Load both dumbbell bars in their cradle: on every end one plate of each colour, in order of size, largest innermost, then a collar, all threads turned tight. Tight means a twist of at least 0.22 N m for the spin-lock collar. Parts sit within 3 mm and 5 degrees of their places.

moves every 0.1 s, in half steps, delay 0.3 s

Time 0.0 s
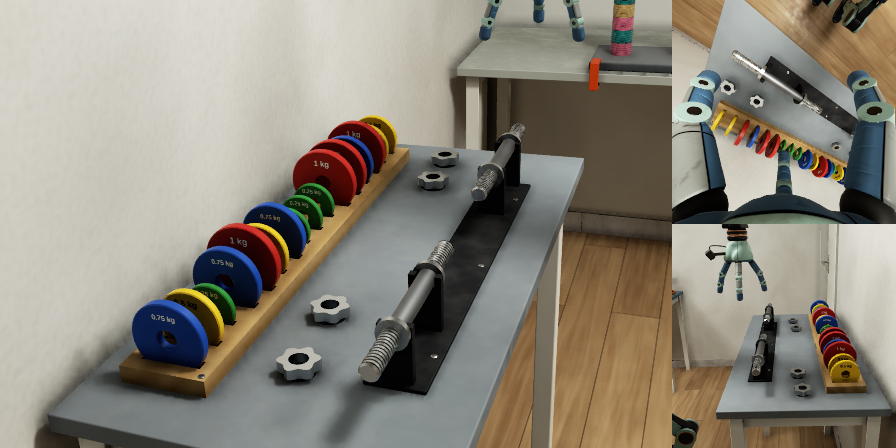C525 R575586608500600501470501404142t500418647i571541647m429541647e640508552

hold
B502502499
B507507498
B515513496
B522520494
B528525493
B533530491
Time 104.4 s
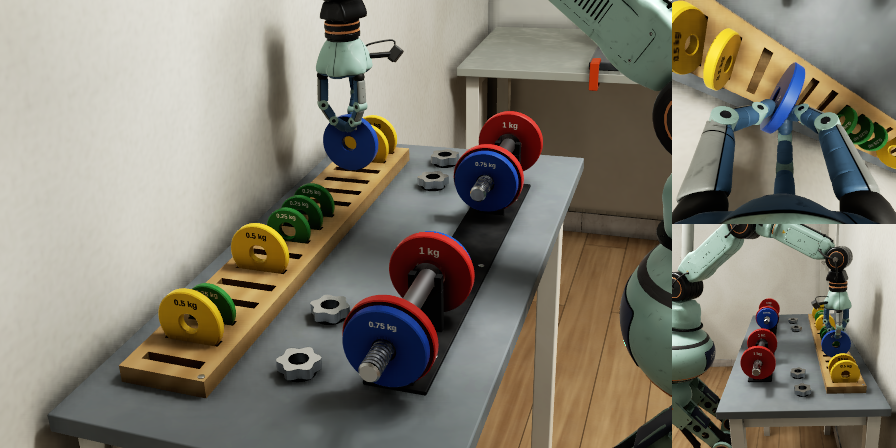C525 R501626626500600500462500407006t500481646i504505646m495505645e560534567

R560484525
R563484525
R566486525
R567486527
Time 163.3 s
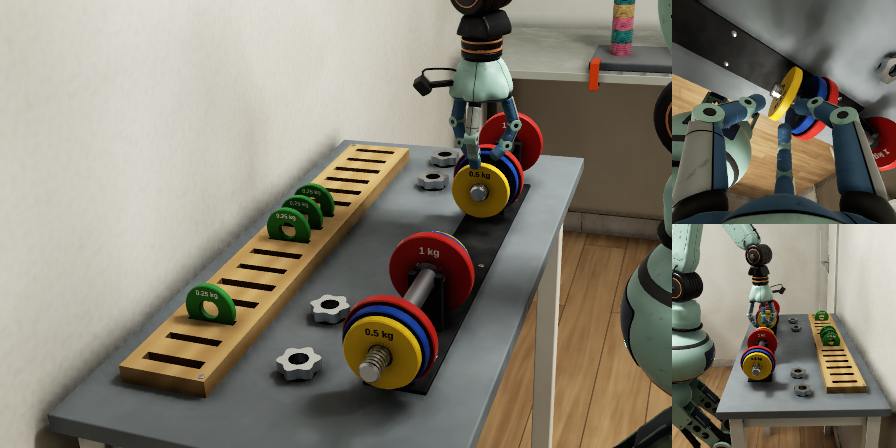C525 R547625571499600500537500593054t500459646i527517646m472517646e593502528

R497568491
R503566509500500500500t500501500
R508550517
R509528524
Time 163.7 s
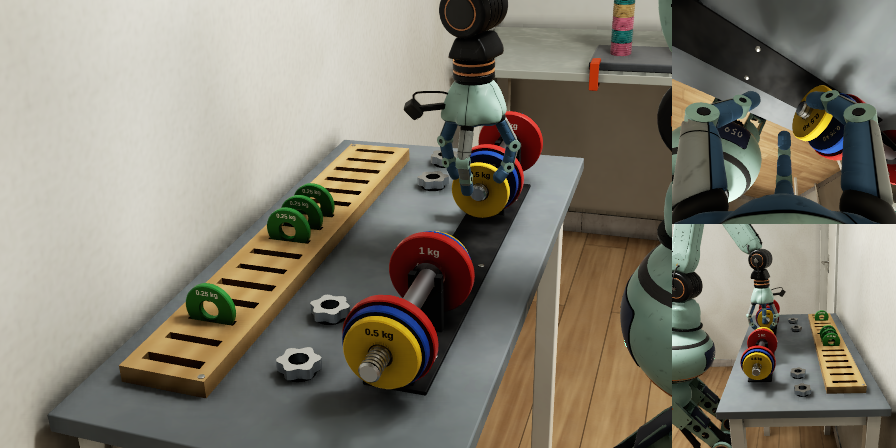C525 R545635564500600500537500593059t500462646i532519646m468519647e588504531

R512510530
R513500534
R512500533
R508500520i501502500
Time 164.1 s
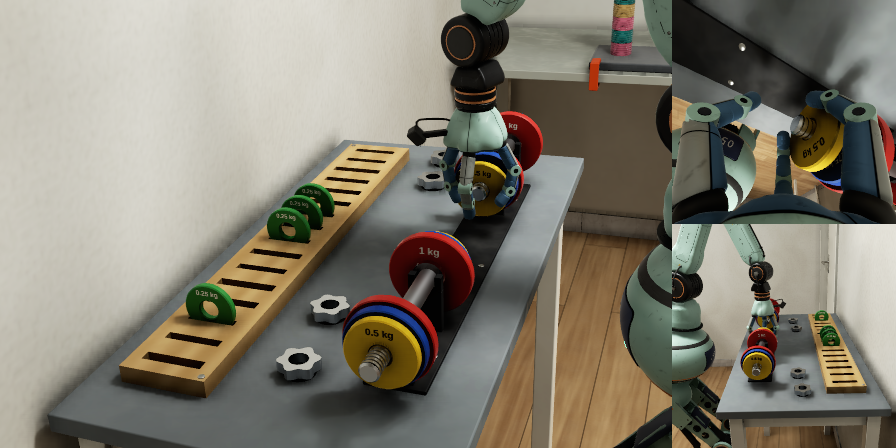C525 R546642568500600500537500593059t500462646i533518646m467518647e582507536

hold
Rm499506501
Ri502507501
R501498504i502508501m499508500
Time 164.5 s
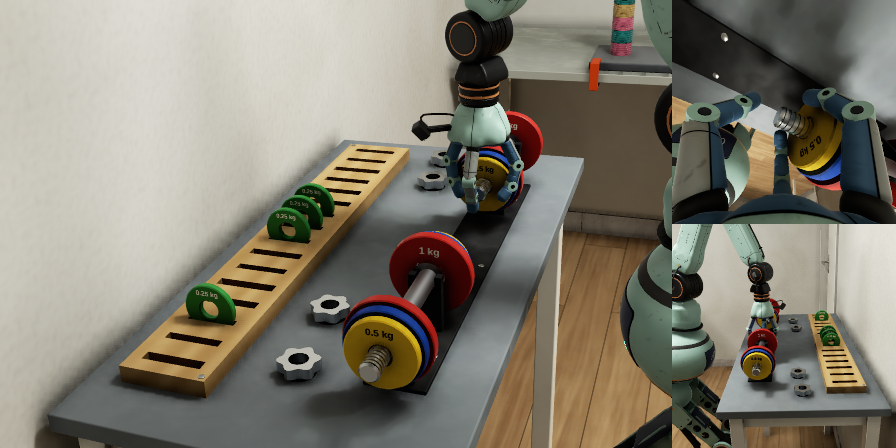C525 R548642572500600500537500593056t500462646i533513646m467513646e583507537

R496482493i502509501m499509500
R489462480t500505501i494504501m507504501
R483448480t500511500i489496500m511497500
R478448488t500512500i489493500m510493500
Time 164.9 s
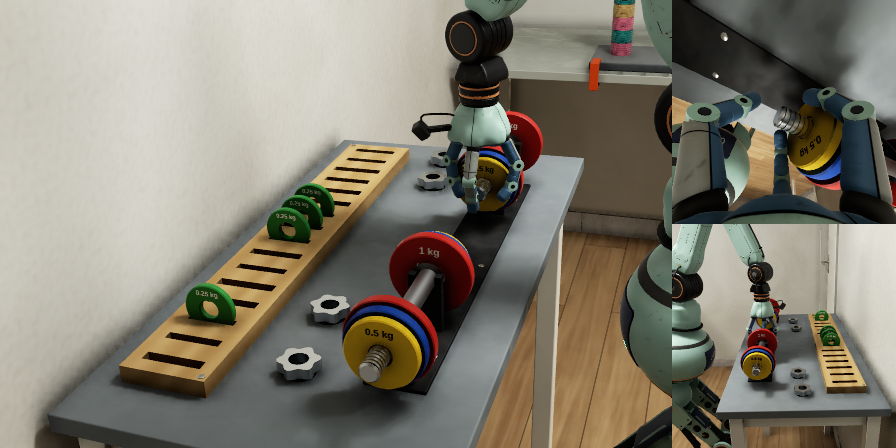C525 R548640571500600500537500593059t500462646i534517647m467517646e584506536

R463464499t500504499i495496498m504496498
R449482507t500513495i484490493m516490493
R443494513t500504499i495497498m505497498
R442496512t500511497i487492495m513492495
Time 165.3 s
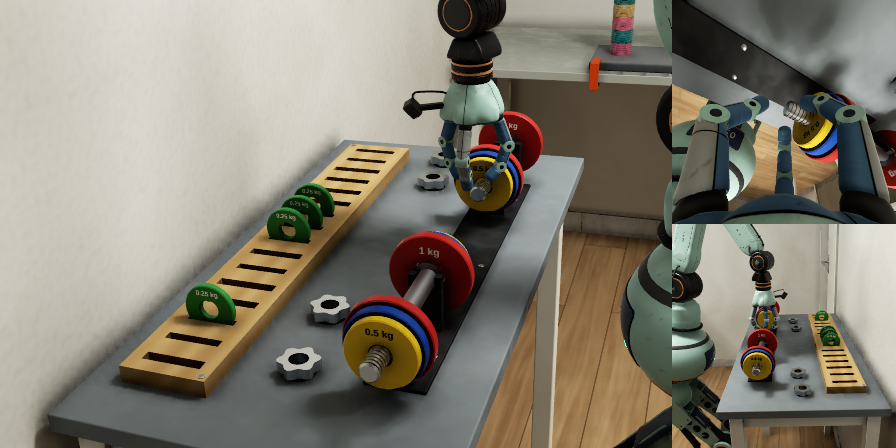C525 R542630569500600500537500593037t500473646i523514647m477514646e588504531

R440498510t500495502i505503503m494503503
R436498511t500503499i496498499m504498499
R435500513t500494503i508505504m492504504
R432500513
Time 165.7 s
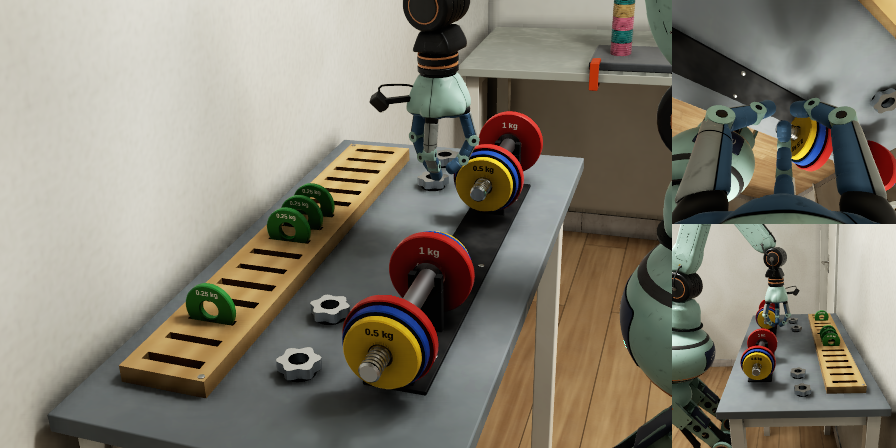C525 R529629571500600500537500593016t500482644i513507643m487508642e581507535

R433502511
R435502513
R435502513
R436504511
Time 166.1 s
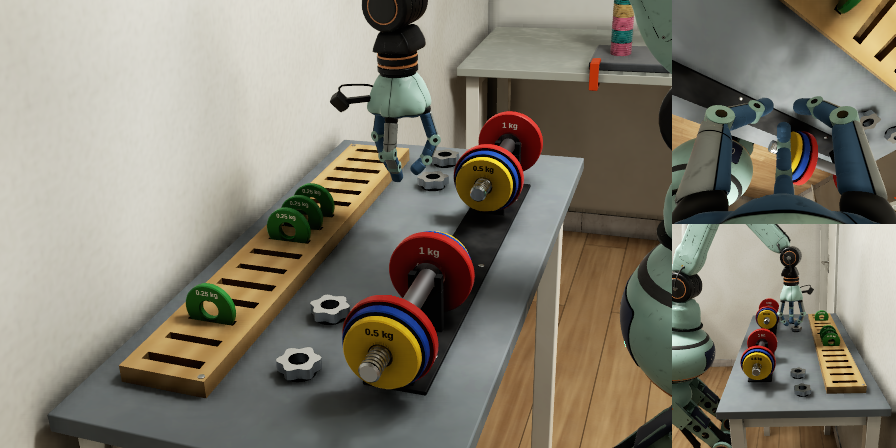C525 R515629574501600500537500593030t500476647i520512646m480511646e572512539

R437504513
R439504511
R439506511
R439508511
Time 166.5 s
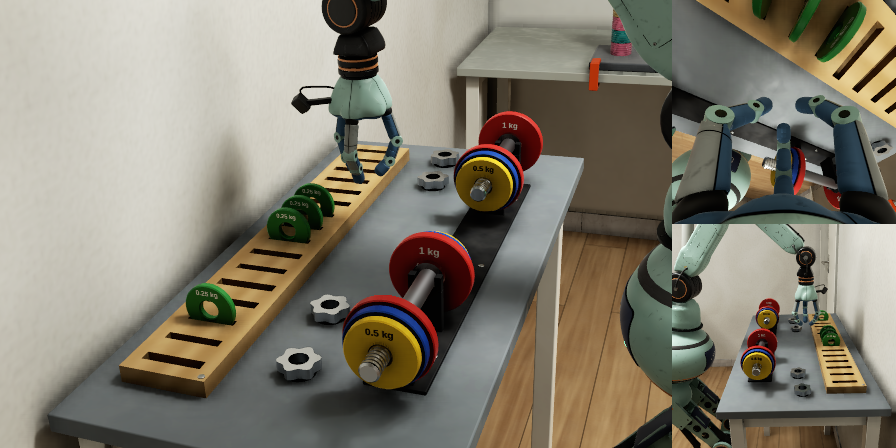C525 R501630576501600500537500593031t500476647i521512647m479511646e564518542

R439508511
R440510510
R449514510
R460516508
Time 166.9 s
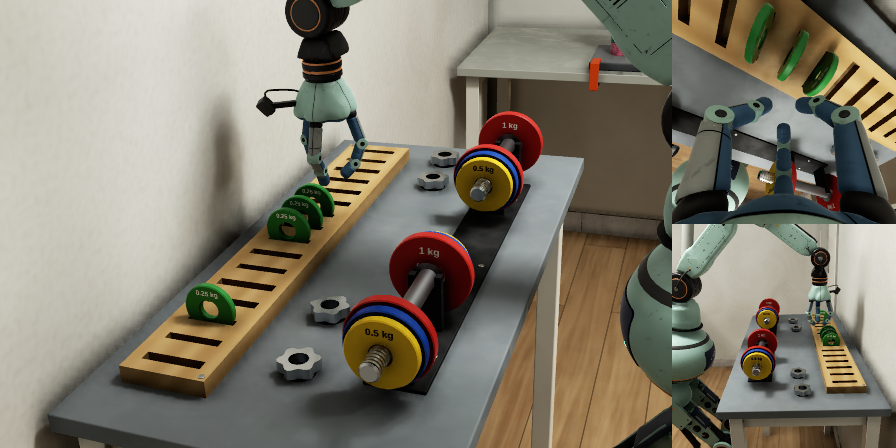C525 R487632579501600500537500593031t500476647i521512647m479511646e555526545

R479512504
R493504501
hold
hold
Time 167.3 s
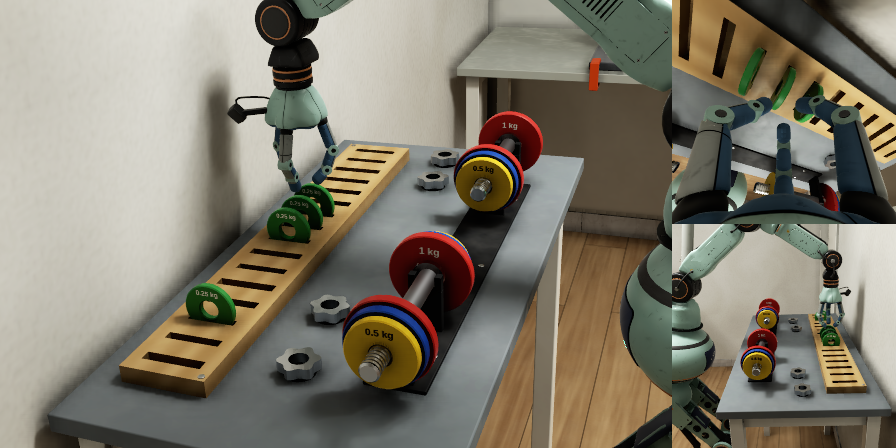C525 R479635580501600500537500593031t500476647i521512647m479511646e549532547

R501518501
R501534501t500505500i496497500m504498500
R501540501
R501536501t500506500i496497500m504498500
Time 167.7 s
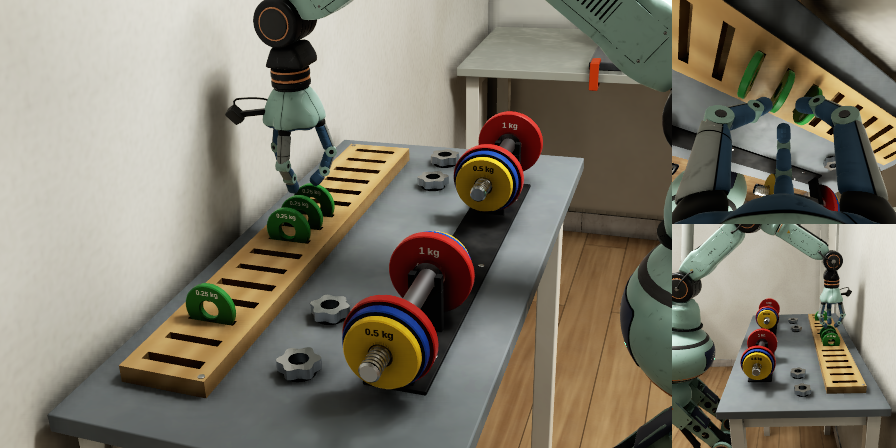C525 R479636580500600500537500593031t500476647i521512647m479511646e548533547

R500520500t500505500i495498500m504498500
Rt500506500i495498500m504498500
Rt500506500i495498500m504498500
Rt500500499i495497500m504498500
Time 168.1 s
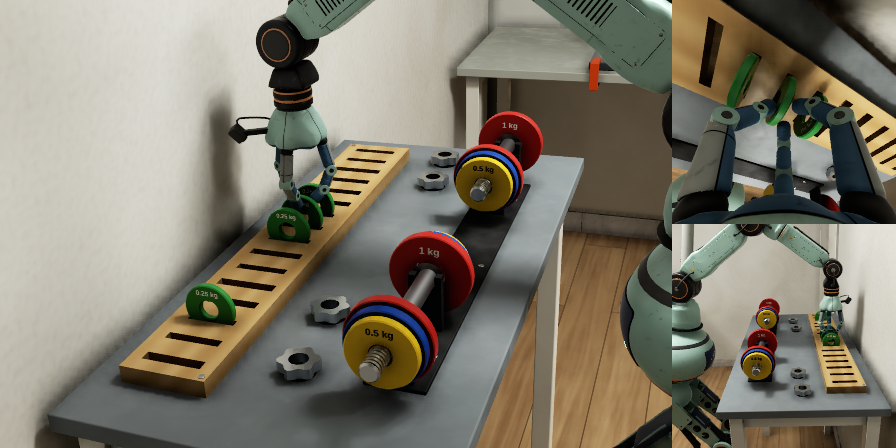C525 R479643581500600500537500593020t500483647i516509647m484509647e546535548

Ri495496500m505497500
Ri495496499
Rt500501500i500499499m505496500
Rt500501500m505496499
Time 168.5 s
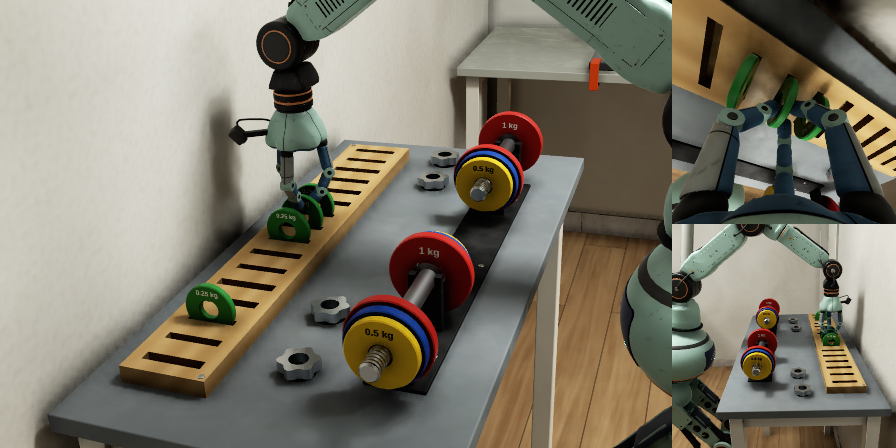C525 R479643581500600500537500593013t500483647i511507648m488508647e546535548

Rm505496499
Rt500506497i494496497m507495496
Rt500518491i480488487m519488486
Rt500527483i470482475m529482473
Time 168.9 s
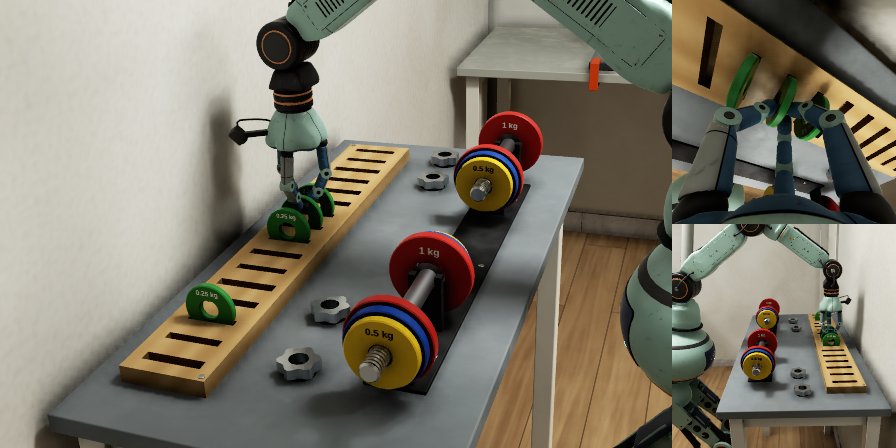C525 R479643581500600500537500593010t500482647i510506647m492505647e546535548

Rt500530481i469481471m530480470
Rt500529482m531481470
Ri471482472
Rt500528482
R500494500
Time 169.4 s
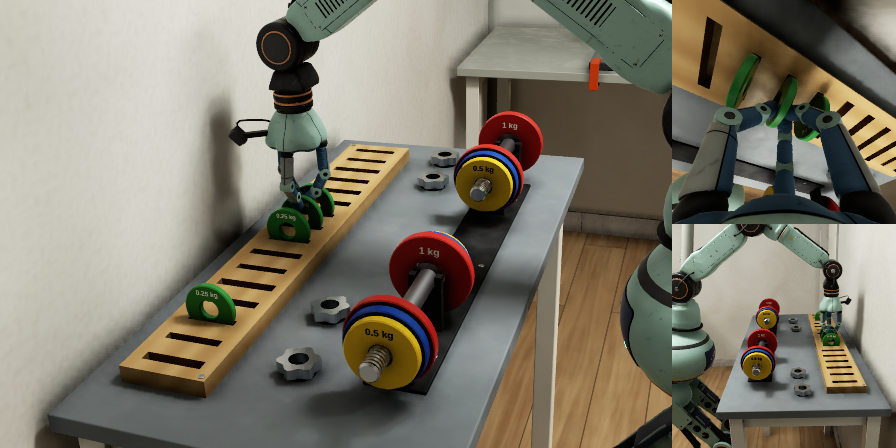C525 R479643581500600500537500593003t500485646i505504644m495504645e546535548

R500472500
R504448499m530481470
R521446493
R541456488
R553468483
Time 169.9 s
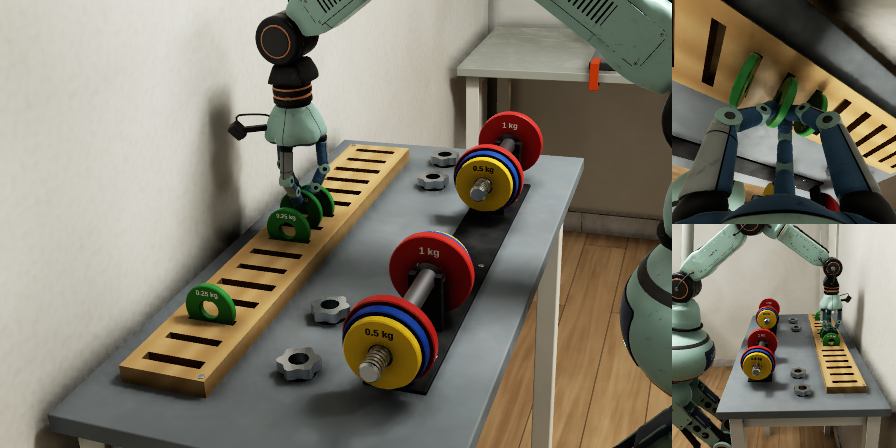C525 R479637580500600500537500593003t500485646i505504644m495504645e548533547

R557480481
R558486480
R560488479
R561488480
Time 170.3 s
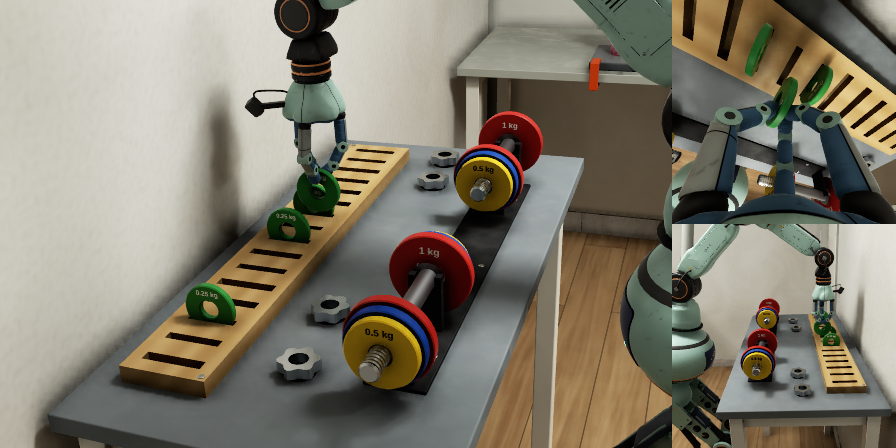C525 R489631577500600500537500593003t500485646i505505644m495504645e557523544

R564488480
R564490480
R564492477
R567492477
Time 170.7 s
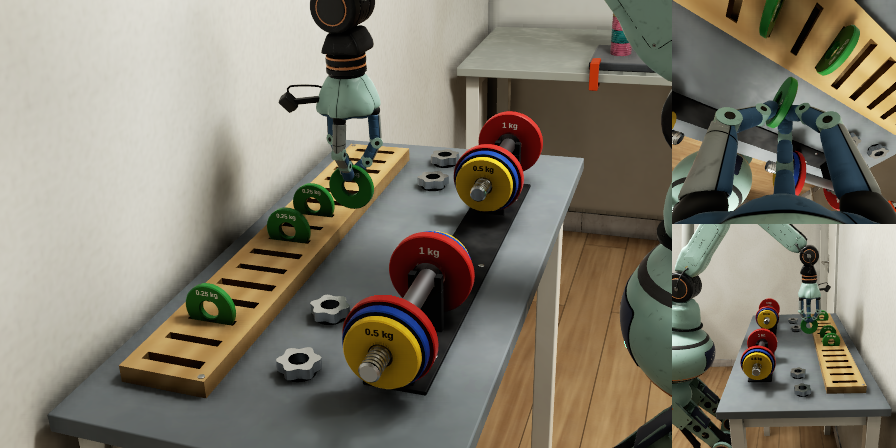C525 R503628573500600500537500593003t500485646i505505644m495504645e566515540

R570492477
R568492479
R566494479
R561494480
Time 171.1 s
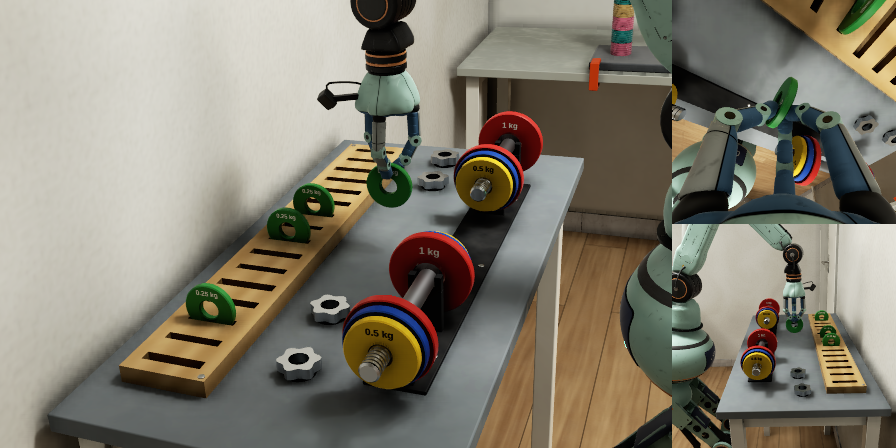C525 R517627568500600500537500593003t500485646i505505644m495504645e577509535

R561494480
R561496483
R561496483
R561498483
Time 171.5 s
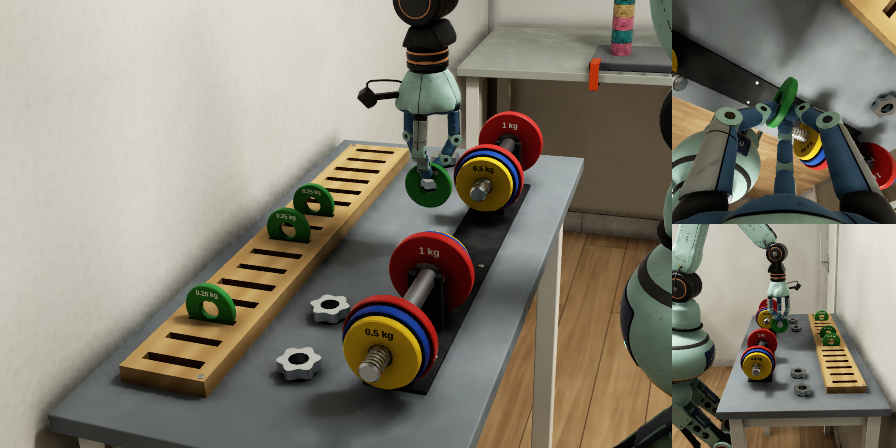C525 R531626564500600500537500593003t500485646i505505644m495504645e587504530

R560500484
R555502488
R544504494
R524502499
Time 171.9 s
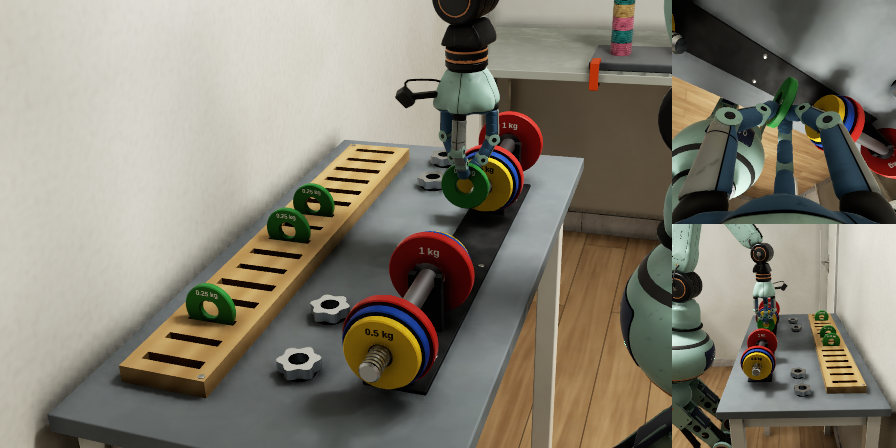C525 R545626560500600500537500593003t500485646i505505644m495504645e596501525

hold
hold
R500500500
R499502501
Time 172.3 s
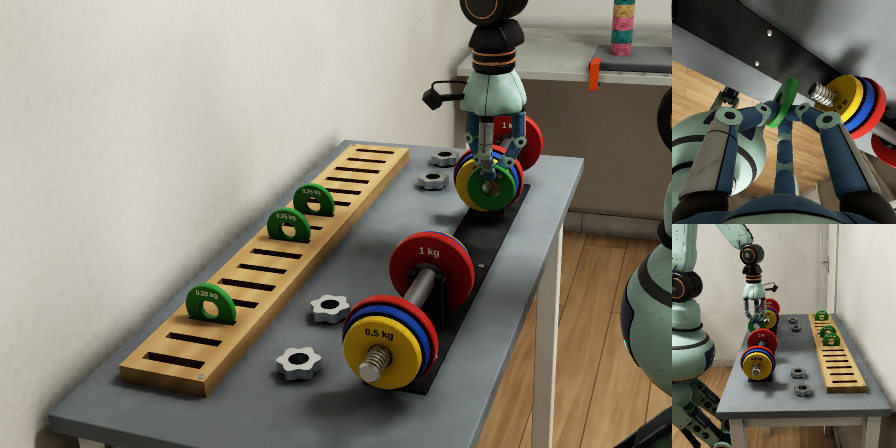C525 R551626560500600500537500593003t500485646i505505644m495504645e599501523

R491514514
R482526528
R479532536499500501500
R481530538
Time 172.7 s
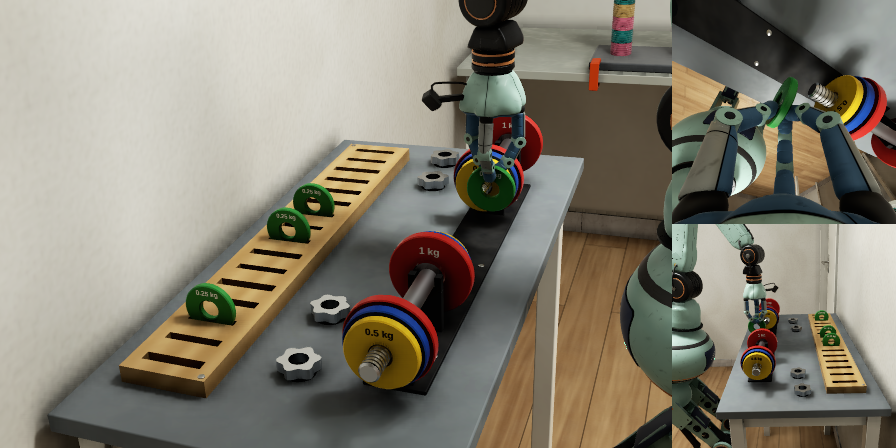C525 R550628561500600500537500593003t500485646i505505644m495504645e597501524

R492520532
R502506523
R508498517
R508498517
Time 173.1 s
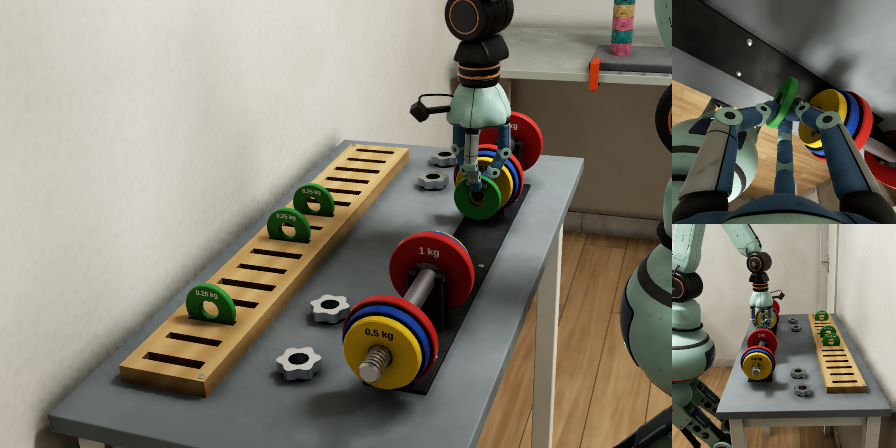C525 R547634568500600499537501593003t500485646i505505644m495504645e588504532

R507498519
R507498521
R505498514
hold
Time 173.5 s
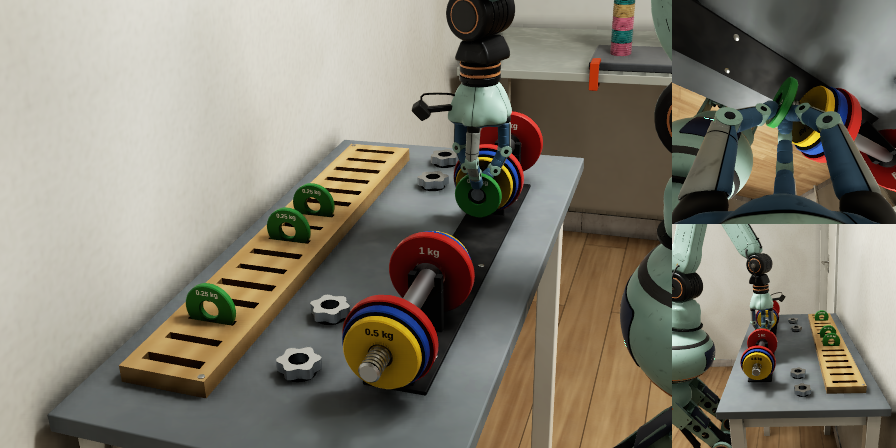C525 R548634572500600499537501593003t500485646i505505644m495504645e588504533

hold
R501500501t500515492i484490488m517489487
Rt500499500i499500500m501500500
Rt500498500i502501500m498501500
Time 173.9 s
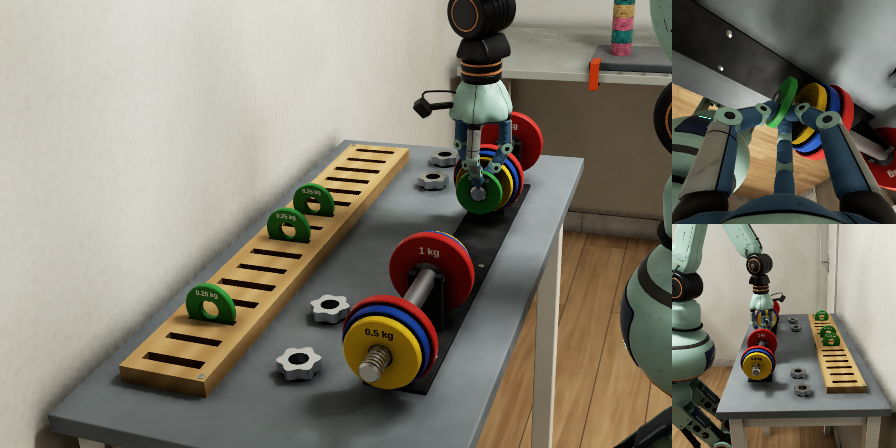C525 R549634574500600500537501593003t500484646i505504644m495504645e588505533

Rt500497500i503503500m497502500
Rt500497499i508505500m491506500
Rt500497499i510506501m489507500
Ri511508503m488508501
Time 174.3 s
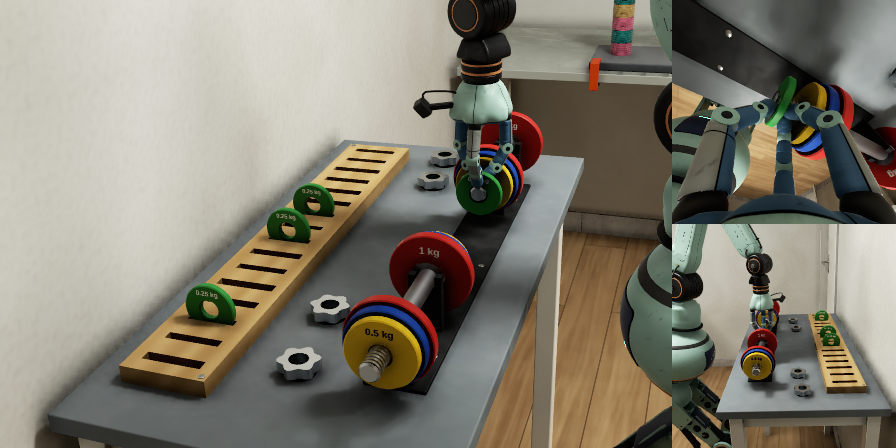C525 R549634574500600500537500593008t500480647i507504645m493504646e588505533

Rt500501500i509508503m490508502
R501488501t500489500i519514501m481514500
R499464499t500490501i520515500m481515500
R493458481t500492500i518514499m483514499
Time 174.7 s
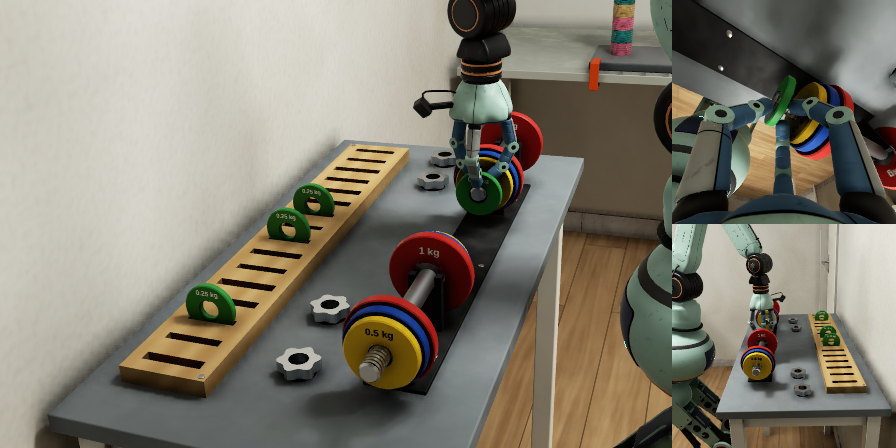C525 R549634574500600500537500593025t500477646i517508646m482508645e588504533

R481476452
R476508440t500499500i497498501m503498501
R480538453i492494501m508494501
R491556479i491494501m509493501
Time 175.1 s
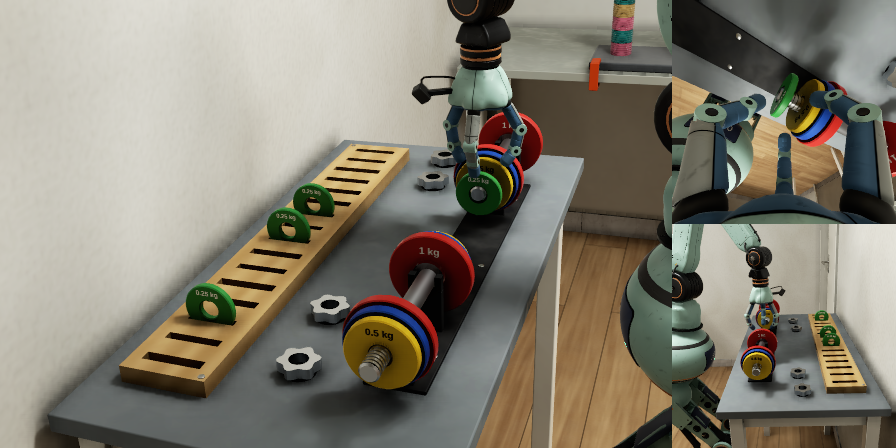C525 R547627569499600500537500593065t500468646i538523646m462523645e593502528

R500558503500500500500i495496500
R507544519
R512520527i499499500
R513504531
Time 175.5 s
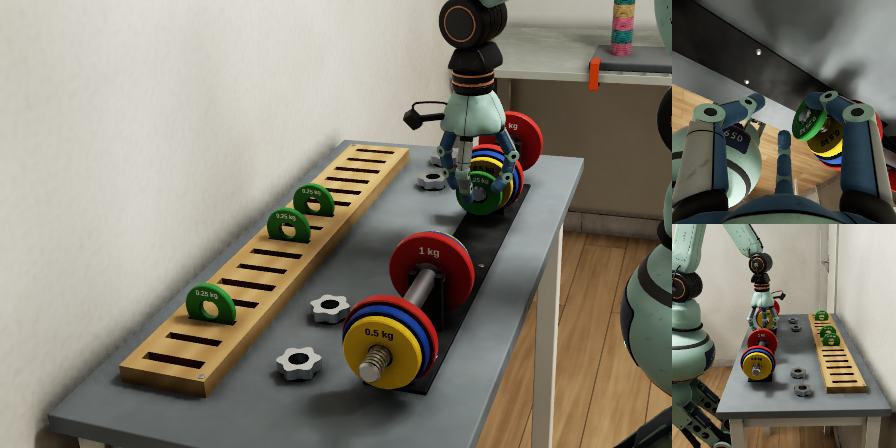C525 R544638563500600500537500593052t500467647i530518647m470517646e586505532

R513500534i499500500
R509500527
R505500514
Ri499503500m500505501
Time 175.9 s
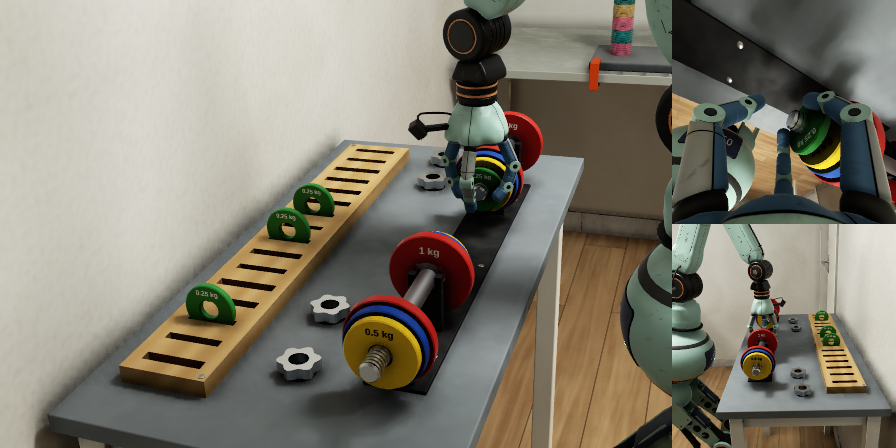C525 R547640570500600500537500593050t500467647i529516647m471516646e584506536

hold
Ri499505500
R497492494i499506500m500507501
R492474480m500508501
R486460471t500505500i495500500m505500500
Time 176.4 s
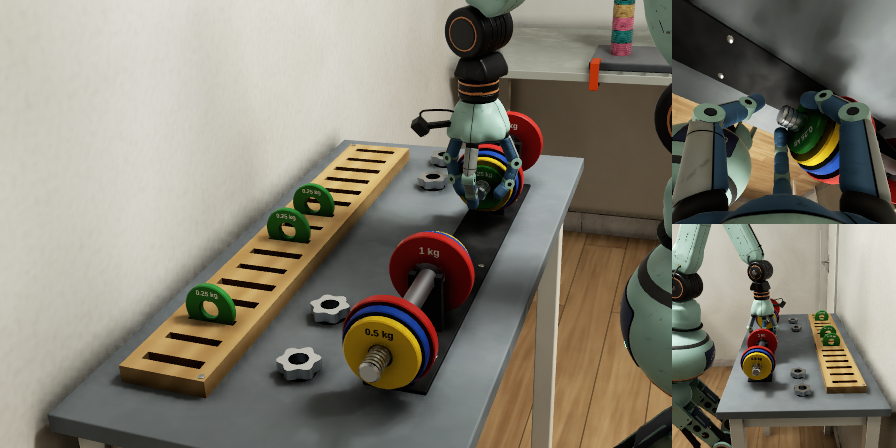C525 R547640571500600500537500593048t500467647i529513646m471512646e584506536

R478456471i497497500
R465464472t500505500i497496500m504496500
R454480472t500505500i497497500m504497500
R445490469i497497500m504497500
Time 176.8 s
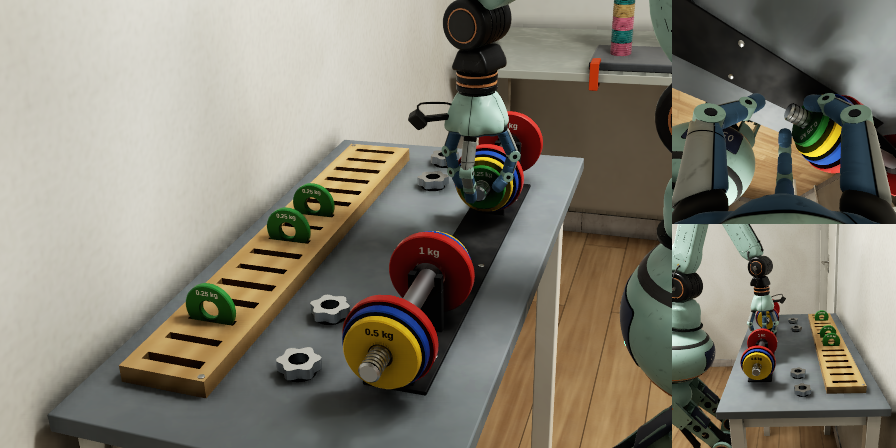C525 R545634567500600500537500593045t500470647i526517646m474517647e589504531

R443494469t500501500i499499500m502499500
R444498468t500505498i494496498m507496497
R443498466t500501500i498499500m501499500
R438498465t500503499i497498499m504497499
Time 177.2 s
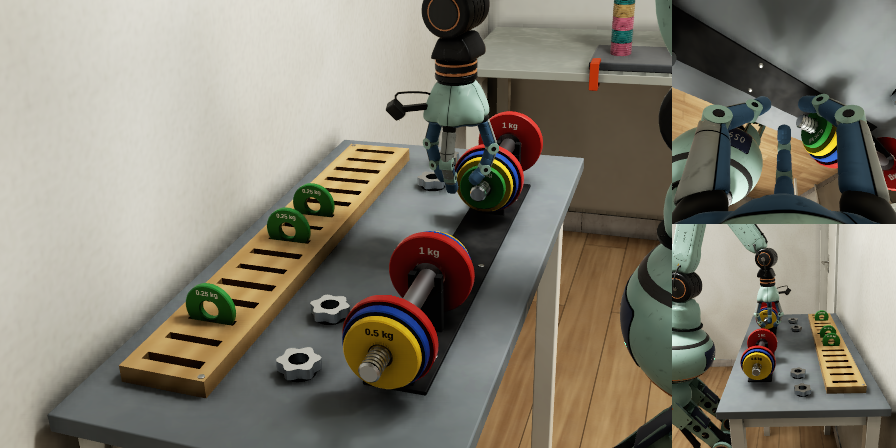C525 R535630560500600500537500593034t500475647i523513646m478513647e586504530

R434498463500500500500t500498501i501501501m498501501
R433500462
R436500462
R438500465
